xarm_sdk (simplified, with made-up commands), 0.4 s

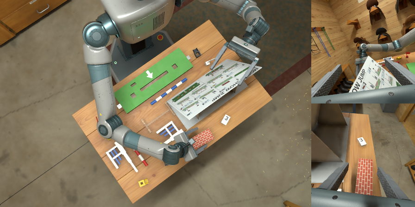R 696 -47 918, 5 67 -74, 100 -7 1, 86. L 506 164 1145, 41 -91 -7, -89 -39 -23, 128. Base. Camera 598 -256 2292, -12 8 -99, 51 86 1
right.set_servo_cartesian([696.0, -46.6, 918.2, 179.1, -42.0, 86.8])
right.set_gripper_position(568)
left.set_servo_cartesian([506.1, 163.7, 1144.9, -106.8, -75.8, -139.2])
left.set_gripper_position(850)
base.move(0.0, 0.0, 0.0)

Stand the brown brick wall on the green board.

right.set_servo_cartesian([712.8, -25.5, 897.0, 179.8, -40.0, 88.3])
left.set_servo_cartesian([505.9, 163.8, 1145.0, -106.7, -75.7, -139.4])
